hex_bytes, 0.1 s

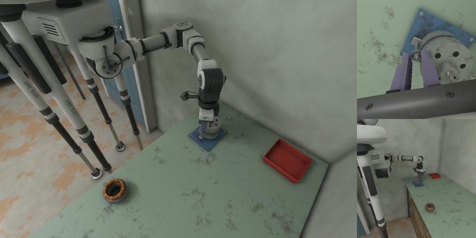R 106 514 433, 1 100 0, 13 0 99, 16. Base. Camera 624, 1 74 68, 100 -1 0

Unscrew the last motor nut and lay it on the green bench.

8008008007FB809AE4DAB800800800
